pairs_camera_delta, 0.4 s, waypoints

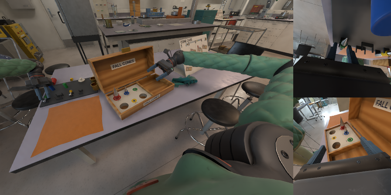R 42 -150 630, -83 55 -6, -45 -61 65, 110. L -650 -1 624, 29 96 4, 90 -29 32, 30. Base. Head -29 43. Camera 464, 0 -73 -68

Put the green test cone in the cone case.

R: position x=+0 y=+0 z=+0 | L: position x=+1 y=+2 z=+1 rotation rx=-0.1 ry=+0.4 rz=+0.3 grip=-30 | base forward=+0 left=+0 turn_left=+0.0
